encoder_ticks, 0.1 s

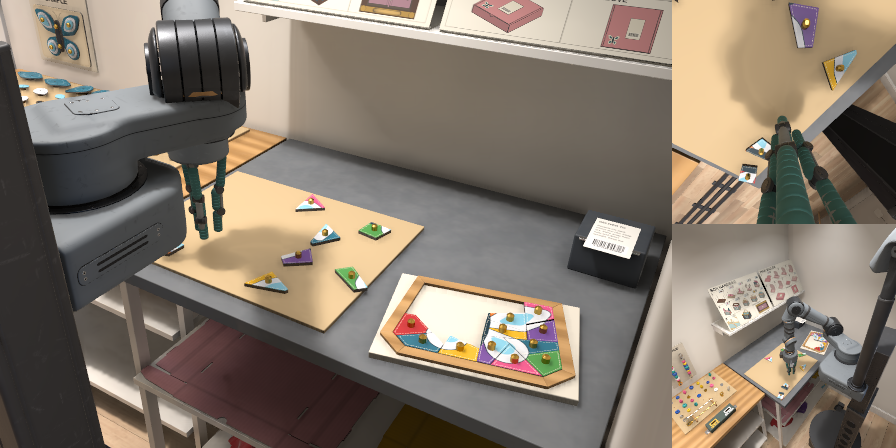R joints 24 -70 48 133 -27 1 77, 383 121 75, -2 -3 -100, -8 -100 3, 24. Torso joints 861. Base. Camera -350 -589 666, 74 45 -50, 52 -85 1
2320,1250,2595,3561,1745,2058,2922,24,861,0,0,2048

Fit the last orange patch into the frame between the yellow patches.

2180,1323,2598,3566,1741,2037,2902,24,860,0,0,2048
